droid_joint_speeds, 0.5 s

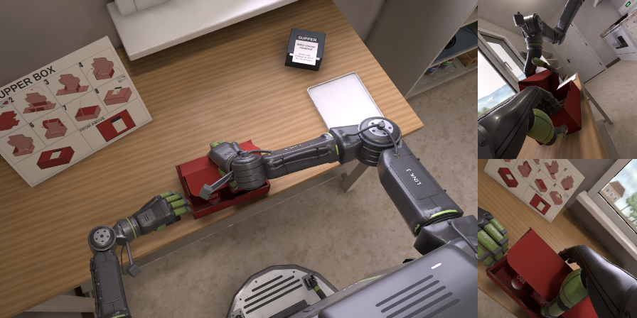R joints 71 13 -86 96 38 -84 77, 488 46 927, -3 -1 -100, 99 12 -3, 96, tips 13 -9 122, 23 102 125, 4 106 125, -12 107 122, -28 105 102. L joints 21 39 -23 73 118 -75 -93, 447 193 851, 7 -60 -80, -10 79 -60, 30, tips 15 -24 124, 21 -70 125, 5 -69 125, -12 -71 121, -28 -72 109. Torso joints 464. Base. Camera 148 166 1885, 34 -17 -92, -42 -91 1

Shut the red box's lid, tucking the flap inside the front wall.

[0.03, -0.09, 0.09, 0.00, 0.26, -0.28, 0.16, 0.01, 0.003, -0.001, -0.001, -0.003, 0.008, -0.002, 0.000, 0.000, 0.000, 0.000, 0.000, 0.000, 0.000, 0.000, 0.000, 0.00, 0.00, 0.00, 0.00, 0.00, 0.00, 0.00, 0.83, 0.000, 0.000, 0.000, 0.000, 0.000, 0.000, 0.000, 0.000, 0.000, 0.000, 0.000, 0.000, 0.000, 0.000, 0.000, 0.001, 0.000, 0.000, 0.000]
